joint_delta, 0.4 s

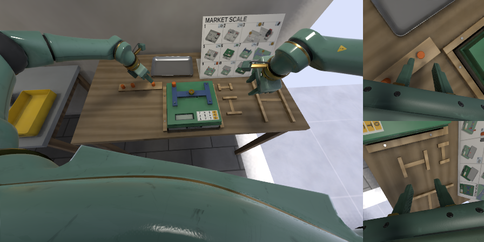R joints 105 46 -110 111 -129 77 -57, 514 -204 189, 34 3 -94, 91 26 33, 44. L joints 91 47 -112 82 -104 49 -12, 580 283 85, 31 -21 -93, -58 -82 -1, 38. Torso joints 354. Base. Camera 122 12 570, 44 8 -90, 19 -98 0

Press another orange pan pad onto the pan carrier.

R500500500499500500500500 L483492503478501484503500 B500500500
